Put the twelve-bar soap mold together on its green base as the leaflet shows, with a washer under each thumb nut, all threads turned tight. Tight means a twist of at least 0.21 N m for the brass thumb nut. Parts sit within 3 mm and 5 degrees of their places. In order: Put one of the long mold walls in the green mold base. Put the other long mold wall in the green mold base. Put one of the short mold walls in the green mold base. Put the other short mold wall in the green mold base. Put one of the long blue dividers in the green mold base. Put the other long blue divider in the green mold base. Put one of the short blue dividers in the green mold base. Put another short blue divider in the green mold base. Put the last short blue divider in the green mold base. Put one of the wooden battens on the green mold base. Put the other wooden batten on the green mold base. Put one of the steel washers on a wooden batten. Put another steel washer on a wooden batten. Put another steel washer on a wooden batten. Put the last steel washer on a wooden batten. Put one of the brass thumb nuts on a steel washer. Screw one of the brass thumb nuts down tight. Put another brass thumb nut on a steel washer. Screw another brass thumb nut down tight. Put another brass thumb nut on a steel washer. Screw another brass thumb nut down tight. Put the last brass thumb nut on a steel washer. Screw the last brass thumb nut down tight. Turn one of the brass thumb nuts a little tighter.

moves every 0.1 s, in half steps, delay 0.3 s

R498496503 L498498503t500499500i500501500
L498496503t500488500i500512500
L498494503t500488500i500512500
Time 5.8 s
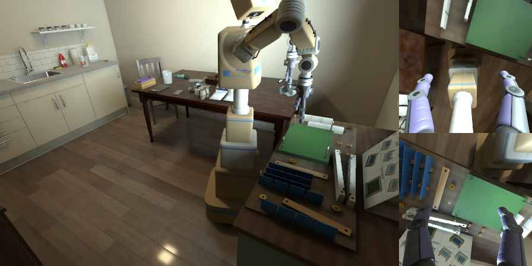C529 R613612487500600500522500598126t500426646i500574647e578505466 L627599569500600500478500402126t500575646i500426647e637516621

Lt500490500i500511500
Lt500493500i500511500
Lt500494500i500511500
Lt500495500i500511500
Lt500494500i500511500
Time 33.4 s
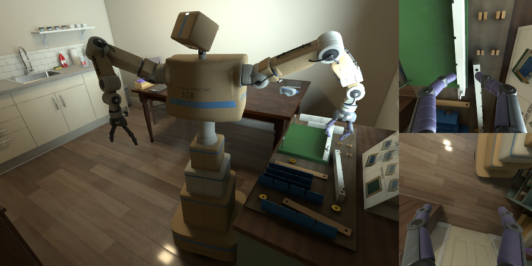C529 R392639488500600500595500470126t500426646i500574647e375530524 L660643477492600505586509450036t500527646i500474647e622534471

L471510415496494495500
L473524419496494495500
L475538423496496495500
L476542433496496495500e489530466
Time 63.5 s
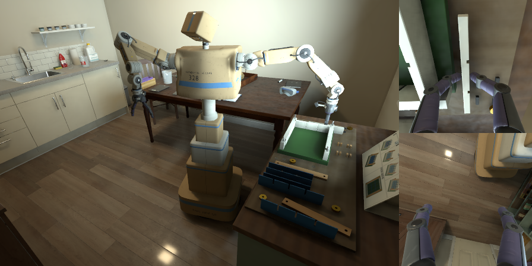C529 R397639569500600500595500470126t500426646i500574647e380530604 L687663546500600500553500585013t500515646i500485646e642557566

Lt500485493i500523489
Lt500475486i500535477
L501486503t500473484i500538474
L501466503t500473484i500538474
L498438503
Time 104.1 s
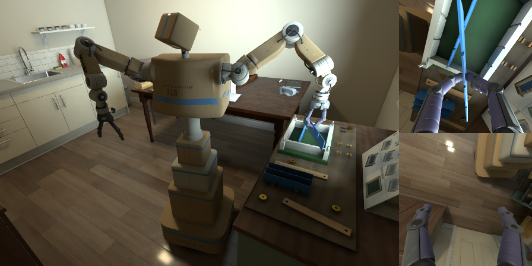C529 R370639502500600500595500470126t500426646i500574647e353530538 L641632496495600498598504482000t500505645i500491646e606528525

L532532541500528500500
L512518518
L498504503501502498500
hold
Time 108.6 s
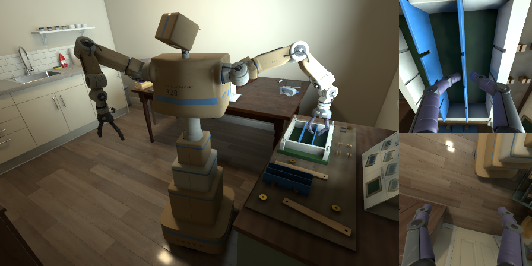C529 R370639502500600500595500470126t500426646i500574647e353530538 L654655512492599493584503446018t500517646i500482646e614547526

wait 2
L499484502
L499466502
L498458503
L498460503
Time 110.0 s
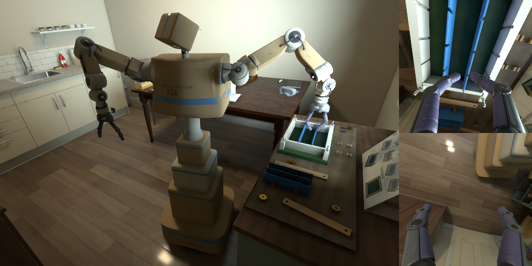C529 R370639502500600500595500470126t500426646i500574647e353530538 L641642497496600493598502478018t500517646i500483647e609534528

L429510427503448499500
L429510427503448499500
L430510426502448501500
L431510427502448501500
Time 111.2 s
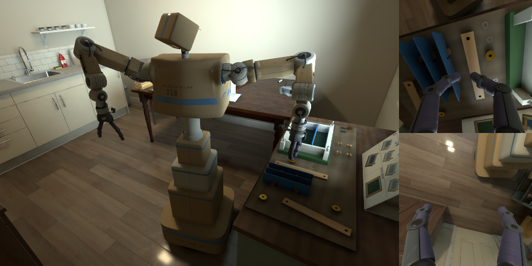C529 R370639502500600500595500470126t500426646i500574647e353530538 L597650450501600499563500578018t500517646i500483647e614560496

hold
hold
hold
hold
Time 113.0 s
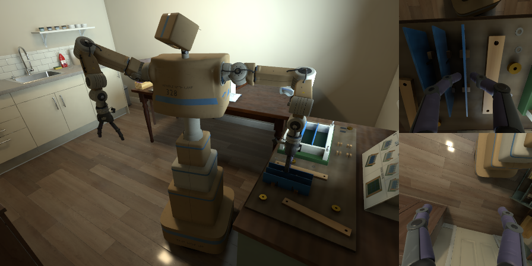C529 R370639502500600500595500470126t500426646i500574647e353530538 L593660445500600500553500585015t500517646i500484647e612570490

Lt500495500i500505500
Lt500495500i500506500
Lt500497498i500506497
Lt500492495i500515492
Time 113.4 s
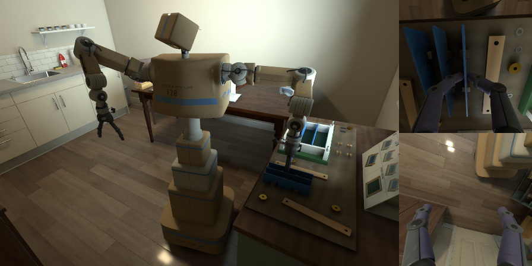C529 R370639502500600500595500470126t500426646i500574647e353530538 L593660445500600500553500585002t500510646i500491647e612570490

Lt500486492i500523487
Lt500484492i500523487
L498494503
L498478503
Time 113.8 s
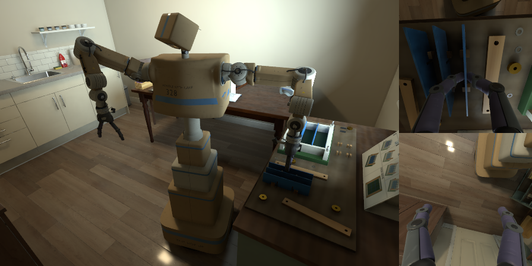C529 R370639502500600500595500470126t500426646i500574647e353530538 L592660445500600500553500585000t500509646i500493646e612570490

L501460503
L501458503
L503464507
L517456528
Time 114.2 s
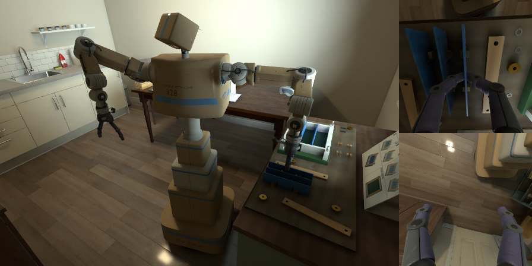C529 R370639502500600500595500470126t500426646i500574647e353530538 L592657445500600499553501585000t500508645i500493646e612569491

L535450555
L548450571499500502500
L554454578
L552456579499500502500
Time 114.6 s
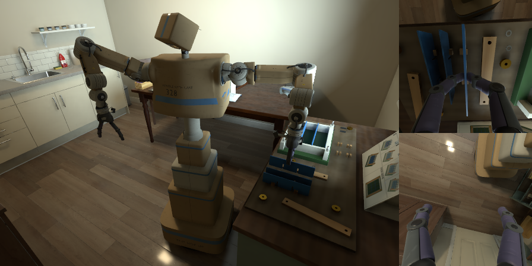C529 R370639502500600500595500470126t500426646i500574647e353530538 L595649448500600499553500585000t500508645i500493646e614559497

L554458580
L555458579497500501500
L554460578e483464578
L554464580e483478578
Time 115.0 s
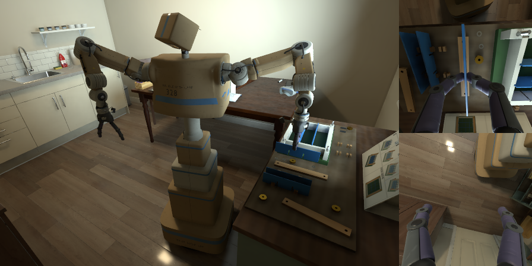C529 R370639502500600500595500470126t500426646i500574647e353530538 L606640464500600498553502585000t500508645i500493646e612541514

L554474580500500500500
L556488582499500502500
L559500581
L559510584
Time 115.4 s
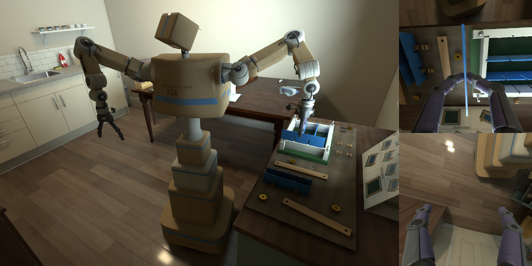C529 R370639502500600500595500470126t500426646i500574647e353530538 L618633480499600497553503585000t500508645i500493646e609535531

L557514583498500499500
L559514584
L556512582e494502520
L546510568500500500500e498502511
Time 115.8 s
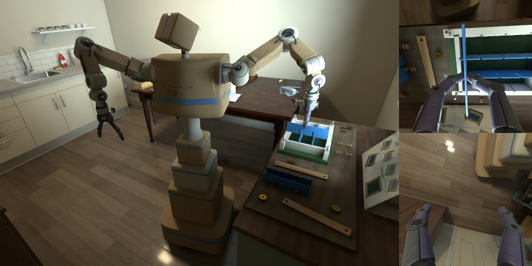C529 R370639502500600500595500470126t500426646i500574647e353530538 L631634497498600496553504585000t500508645i500493646e606535541

L536508554
L519504530
hold
hold
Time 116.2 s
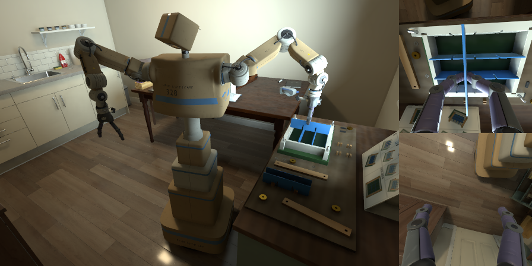C529 R370639502500600500595500470126t500426646i500574647e353530537 L642637512498600495553506585000t500508645i500493646e605536544

hold
hold
L499506502502500497500
L500512500503500495500
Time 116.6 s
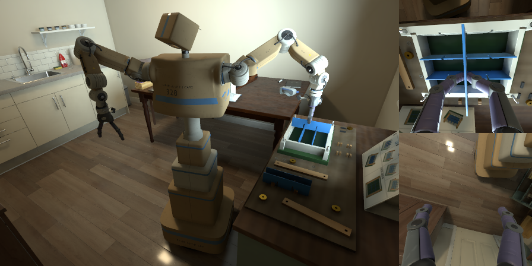C529 R370639502500600500595500470126t500426646i500574647e353530537 L643637515498600495553505585000t500508645i500493646e605536544

L500508500503500495500
hold
hold
L499498502
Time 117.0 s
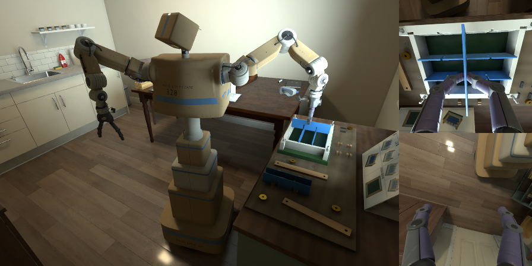C529 R370639502500600500595500470126t500426646i500574647e353530537 L643639515500600497553503585000t500508645i500493646e606537544

L499502502
L499506502
L499508502
hold
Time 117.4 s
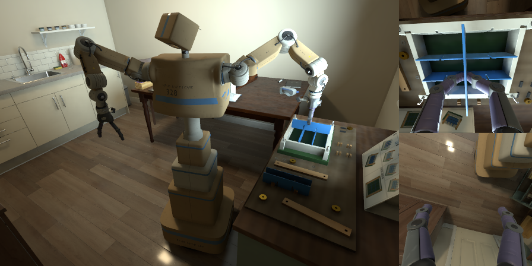C529 R370639502500600500595500470126t500426646i500574647e353530537 L644639514501600497553502585000t500508645i500493646e606537544

L499500502
hold
hold
L499510502
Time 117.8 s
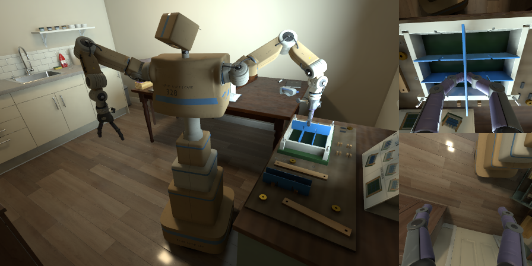C529 R370639502500600500595500470126t500426646i500574647e353530537 L644641514501600497553502585000t500508645i500493646e607538544

L499520502
L499514502
hold
hold
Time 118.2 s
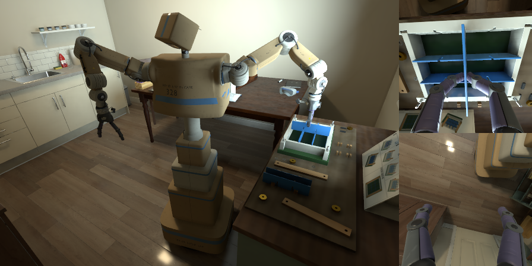C529 R370639502500600500595500470126t500426646i500574647e353530537 L643644514501600497553502585000t500508645i500493646e607539543

L498510503
L498522503
L499518502
hold
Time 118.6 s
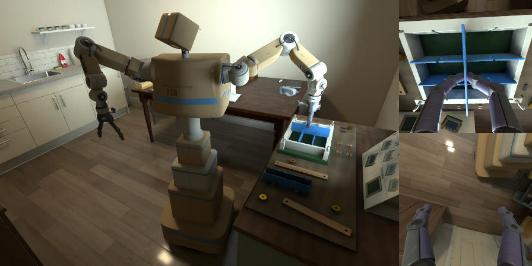C529 R370639502500600500595500470126t500426646i500574647e353530537 L643645514501600497553502585000t500508645i500493646e608540543

L499498502
hold
L499500502
L499516502
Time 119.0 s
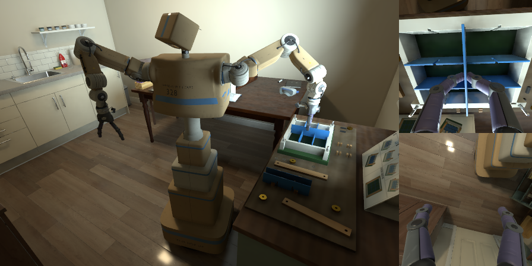C529 R370639502500600500595500470126t500426646i500574647e353530537 L643648514501600497553502585000t500508645i500493646e609542543

L501530503
L501528503
L499516502
L499506502
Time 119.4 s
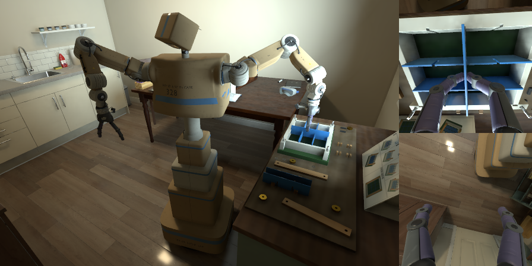C529 R370639502500600500595500470126t500426646i500574647e353530537 L643652514501600497553502585000t500508645i500493646e610544542

hold
hold
hold
Lt500492497i500512495
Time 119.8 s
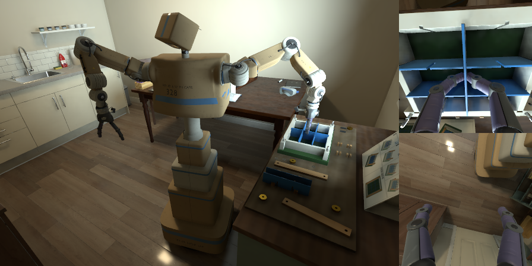C529 R370639502500600500595500470126t500426646i500574647e353530537 L644654514501600497553502585000t500508645i500493646e610546542

Lt500501500i500501500
Lt500502500i500498500
Lt500504500i500496500
Lt500508500i500491500
Lt500508500i500491500
Lt500504500i500494500
Li500498500
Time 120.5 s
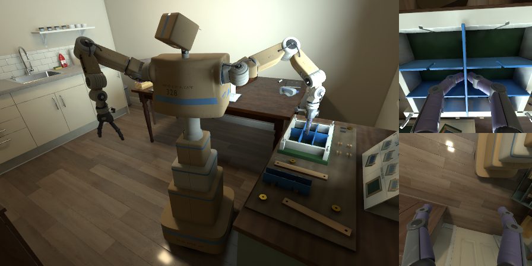C529 R370639502500600500595500470126t500426646i500574647e353530537 L644654514501600497553502585005t500512646i500490646e610546542

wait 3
L499496502
L499480502
L498452503
L486436488
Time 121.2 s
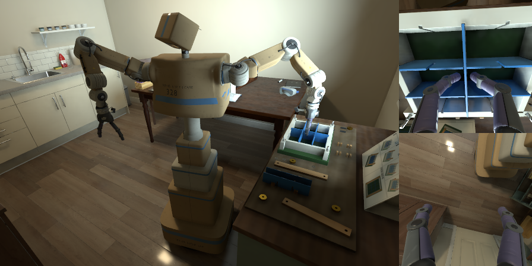C529 R370639502500600500595500470126t500426646i500574647e353530537 L644654514501600497553502585018t500517646i500483647e610546542

L464438464
L446458441
L435484429
L431504424501500503500
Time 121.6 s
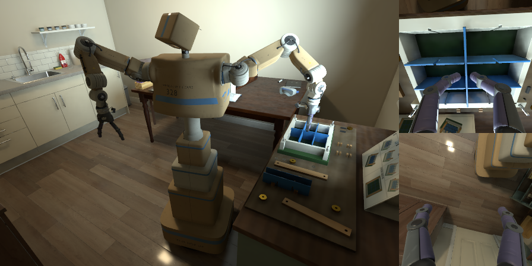C529 R370639502500600500595500470126t500426646i500574647e353530537 L642645512501600497553502585018t500517646i500483647e607539543

L429512423
L430514426
L428514422500500500500
L429512423
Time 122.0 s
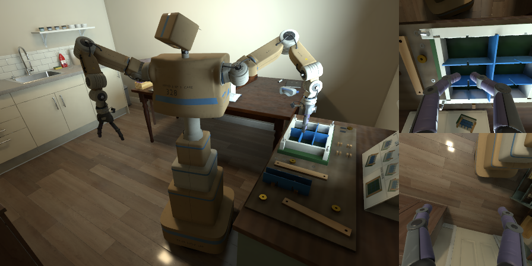C529 R370639502500600500595500470126t500426646i500574647e353530537 L628642497501600498553501585018t500517646i500483647e609538536

L430512426502500501500
L430512426e520544429
L431514424
L429514423
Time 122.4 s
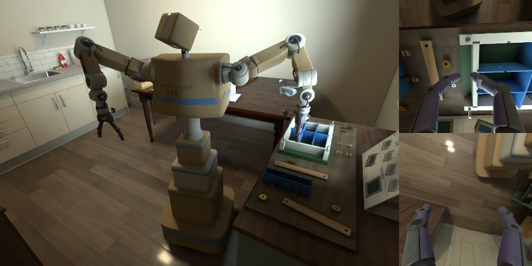C529 R370639502500600500595500470126t500426646i500574647e353530538 L613646480501600499553501585018t500517646i500483647e613543523

L429514423
L436510430500500500500
L445508443
L463504465
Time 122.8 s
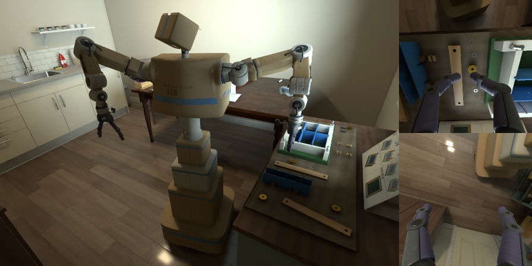C529 R370639502500600500595500470126t500426646i500574647e353530538 L598649464500600499553500585018t500517646i500483647e615555506

L483500486
hold
L501498503
hold
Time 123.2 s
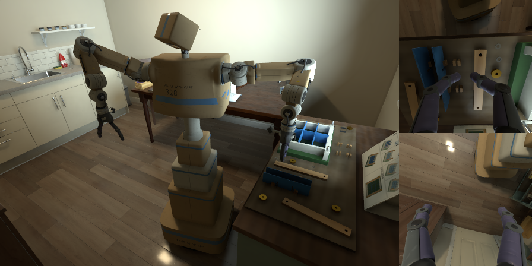C529 R370639502500600500595500470126t500426646i500574647e352530538 L588651453500600500553500585018t500517646i500483647e614564496

B503500500
B510501500
B521501500
B531502500
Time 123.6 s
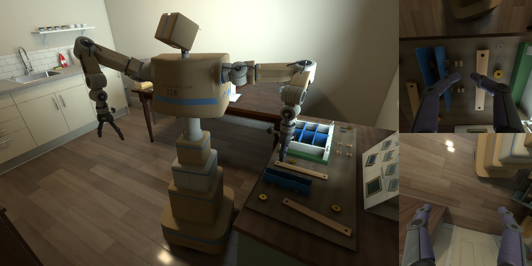C529 R370639502500600500595500470126t500426646i500574647e352530537 L588651453500600500553500585018t500517646i500483647e614564495

B537502501
B540503501
B538502500
B531502500
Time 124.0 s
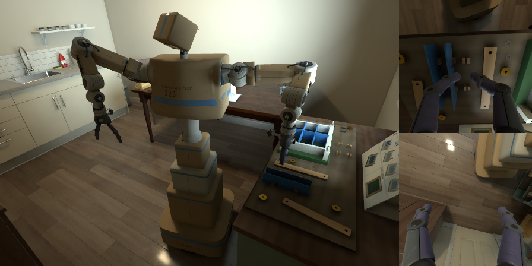C529 R367639493500600500595500470126t500426646i500574647e350530526 L586651444500600499553500585018t500517646i500483647e611564484

B522501500
B511501500
hold
hold
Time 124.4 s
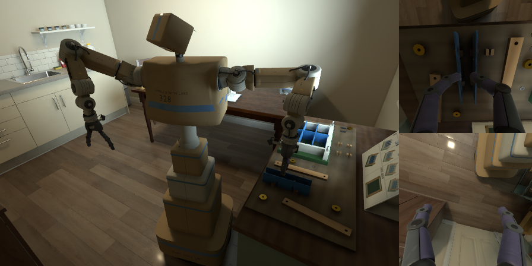C529 R364639477500600500595500470126t500426646i500574647e346530513 L582651429500600500553500585018t500517646i500483647e608563472

hold
hold
L495496494t500499500i500501500
R499498502 L493494493t500498499i500505498
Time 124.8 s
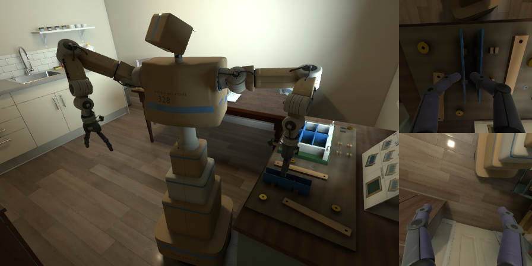C529 R364639477500600500595500470126t500426646i500574647e346530512 L582651429500600500553500585018t500517646i500483647e608563471

L493496495t500501500i500501500
Lt500497499i500505498
Lt500494498i500508497
Lt500492498i500511496
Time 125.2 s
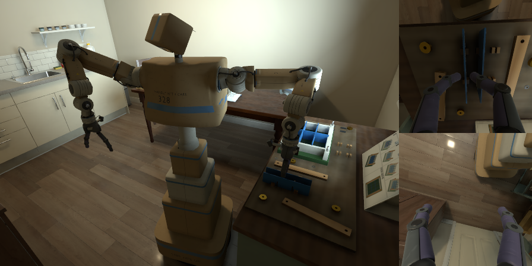C529 R364639476500600500595500470126t500426646i500574647e346530512 L581651427500600500553500585014t500516645i500485646e607565469

L501498503t500503502i500495502
L501510503
L501524506
L499530504
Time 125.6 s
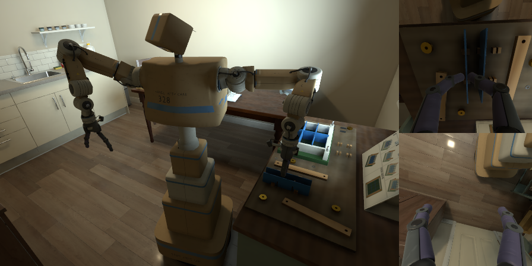C529 R364639477500600500595500470126t500426646i500574647e346530512 L581651427500600500553500585000t500510644i500493643e607565469

L501528503500500500500
L499524502
L501518503
L501508503
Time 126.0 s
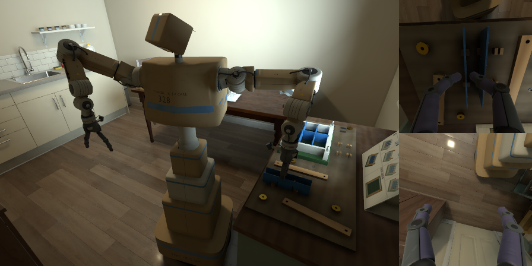C529 R364639477500600500595500470126t500426646i500574647e346530512 L581656427500600500553500585015t500516646i500484646e607566468

hold
hold
Lt500494500i500504500
hold
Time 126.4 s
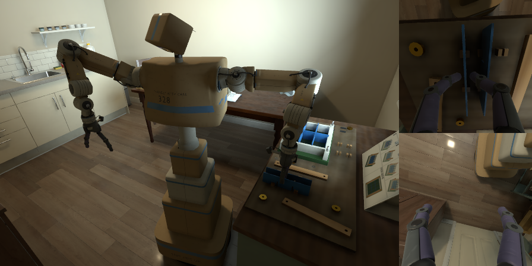C529 R364639477500600500595500470126t500426646i500574647e346530512 L581660427500600500553500585016t500516646i500484646e607567468

Lt500494499i500505500
Lt500494500i500505500
Lt500495500i500505500
Lt500496500i500505500
Lt500497498i500506497
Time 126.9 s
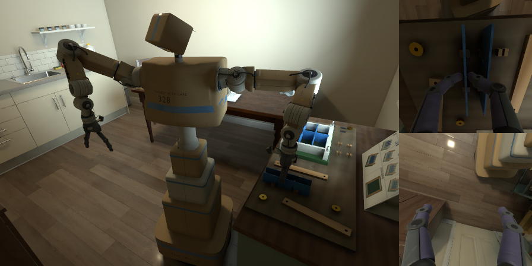C529 R364639477500600500595500470126t500426646i500574647e346530512 L581660427500600500553500585005t500510646i500488646e607567468

Lt500491495i500514493
Lt500485492i500522488
Lt500485492i500522488
L498494503t500485492i500522488
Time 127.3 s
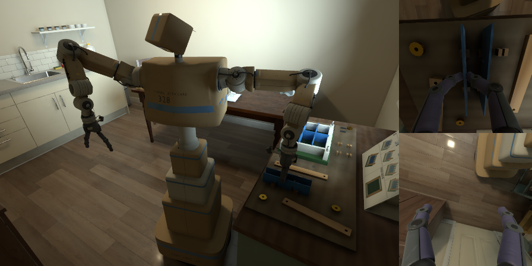C529 R364639477500600500595500470126t500426646i500574647e346530512 L581660427500600500553500585000t500507646i500491647e607567468

L498478503
L499460502
L501458503
L502460504500502500500
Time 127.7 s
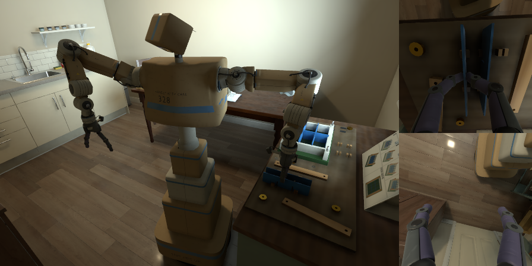C529 R364639477500600500595500470126t500426646i500574647e346530512 L581659427500600500553500585000t500506645i500491646e607567468

L510442517500516500500
L521424529500534500500e506446538
L531442543500552500500e504426551
L538472555502564501500e497420554
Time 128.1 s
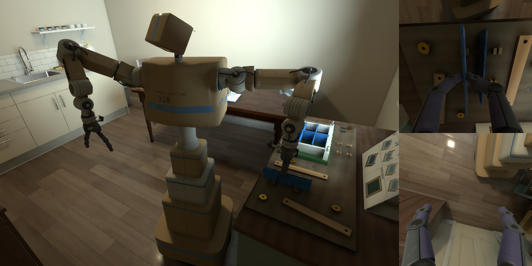C529 R364639477500600500595500470126t500426646i500574647e346530512 L582651427500600500555500584000t500506645i500491646e608563471

L541488557501570503500
L544488556499572502500
L545486558499572502500
L544486559499570502500
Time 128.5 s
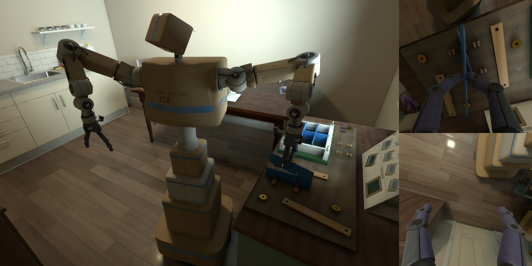C529 R364639477500600500595500470126t500426646i500574647e346530512 L589641437500600500582500557000t500506645i500491646e608547483

L543486558499570502500
L543486558500570500500
L544486556500572500500e487480544
L544486556500570500500e487486544
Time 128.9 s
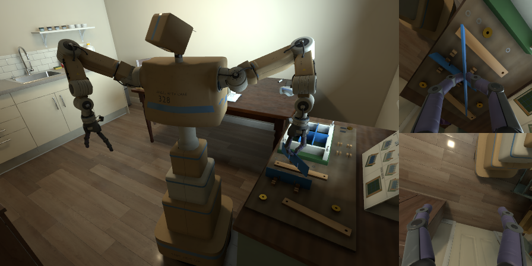C529 R364639477500600500595500470126t500426646i500574647e346530512 L598639448498600499600502508000t500506645i500491646e605538495

L543486558502572501500
L543486558502572501500
L544486556500572500500
L544486556500572500500
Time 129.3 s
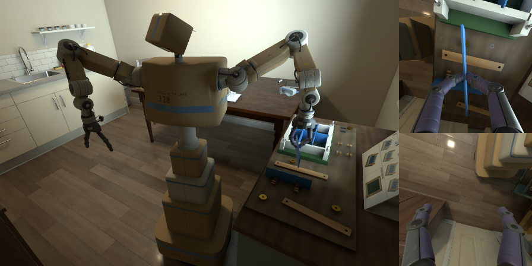C529 R364639477500600500595500470126t500426646i500574647e346530512 L608637460498600500591502458000t500506645i500491646e602533505

L541486557502570501500
L543486558502570501500
L545486558500572500500
L544486556500570500500
